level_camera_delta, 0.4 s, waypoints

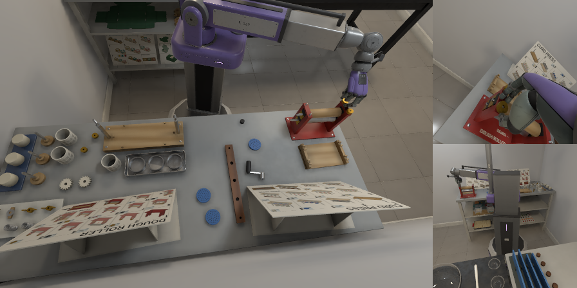R 612 669 547, -2 100 1, 8 1 -100, 26, tips 7 26 121, 23 66 122, 6 66 122, -8 28 66, -17 31 57. Base. Camera 1705, 6 90 43, 100 -7 0

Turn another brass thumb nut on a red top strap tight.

R500500502501401499501t502500501i500501501m500501501r500500503l500500502 B500500500
